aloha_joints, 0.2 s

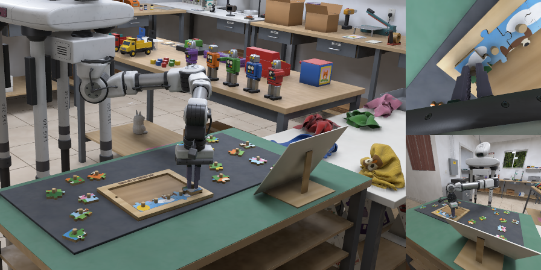R joints -39 99 94 94 81 85 -13, 776 -81 48, 0 -1 -100, -66 -75 0, 10. Torso joints 618. Base. Camera 1732 -1289 750, -57 75 -33, 78 62 5
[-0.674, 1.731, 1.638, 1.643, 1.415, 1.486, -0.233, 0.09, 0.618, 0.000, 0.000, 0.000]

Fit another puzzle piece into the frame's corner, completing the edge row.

[-0.674, 1.726, 1.643, 1.644, 1.420, 1.481, -0.233, 0.00, 0.618, 0.000, 0.000, 0.000]
